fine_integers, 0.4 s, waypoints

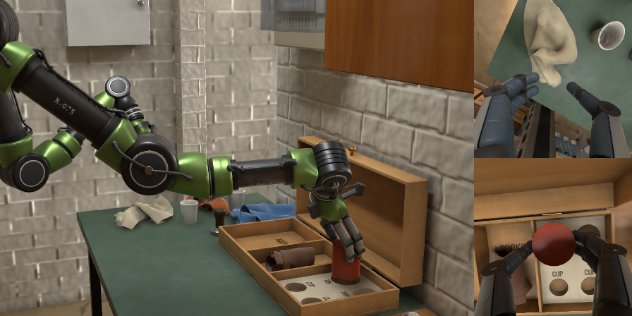R 776 -302 94, 37 1 -93, 0 -100 -1, 52, tips 0 -34 145, 12 35 147, -12 35 147. L 461 308 147, 0 -1 -100, 53 -85 1, 43, tips 0 30 146, 12 -29 146, -12 -29 147. Base. Camera 109 -1396 586, 35 91 -23, 93 -36 0
77559,-30191,9389,-30789,37,-5957,5209,0,-3418,14509,1151,3527,14670,-1152,3474,14653,46129,30808,14662,30120,8691,-9,4258,0,3037,14599,1152,-2931,14642,-1151,-2931,14654,0,0,0

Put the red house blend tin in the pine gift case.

77559,-30191,8989,-30816,149,-5963,3729,0,-1645,14107,1152,1945,14363,-1152,1999,14356,46142,30881,14628,30022,8564,34,4244,0,3089,14589,1151,-3019,14623,-1152,-2929,14657,36,8,-4
